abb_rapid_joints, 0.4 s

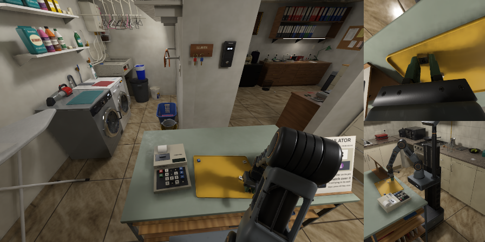R joints 39 25 125 0 30 -21, 342 -227 25, -1 1 -100, 30 95 0, 23. Torso joints 497. Base. Camera 28 159 702, 82 -7 -57, -9 -100 0
MoveAbsJ [38.8,25.4,125.1,0.1,30.1,-21.5], vmax, fine, tool0;
g_MoveTo 22.9;
Set_torso [496.9];
Set_base [0.0,0.0,0.0];

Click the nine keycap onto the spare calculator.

MoveAbsJ [38.8,25.6,125.1,0.1,29.8,-21.5], vmax, fine, tool0;
g_MoveTo 0.0;
